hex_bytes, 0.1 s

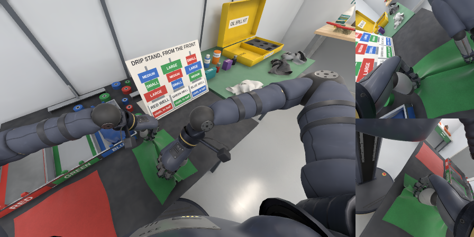R -7 455 141, 0 100 0, -80 0 -60, 1, tips 17 62 118, 21 74 125, 4 81 125, -13 76 122, -27 78 109. L -107 456 278, 0 100 0, -81 0 -59, 0, tips 15 -33 123, 21 -41 122, 4 -44 124, -13 -47 122, -28 -49 109. Base. Head -8 50. Camera 504, 0 77 64, 100 0 0

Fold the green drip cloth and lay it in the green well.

8038047C9800800800FFF8008008008008008008008008008008008008008008007FF8017C8800800800FFF800800800800800800800800800800800800800800800800800800800800
